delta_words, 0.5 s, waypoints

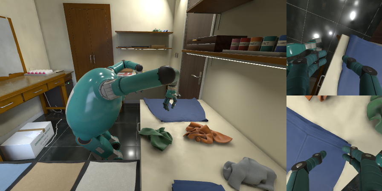R 209 436 890, -1 100 0, -80 -1 -59, 40, tips 0 -29 145, 12 28 147, -12 28 147. L -40 428 1244, -1 100 1, 95 1 33, 39, tips 0 29 145, 12 -28 146, -12 -28 146. Base. Camera 1347, 0 36 93, 100 -1 0

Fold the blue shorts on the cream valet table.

R left 25 down 12 away 13 cw 18 open 1t500499500i500500500m500500500 L right 0 open 1t500500500i500500500m500500500 B500500500
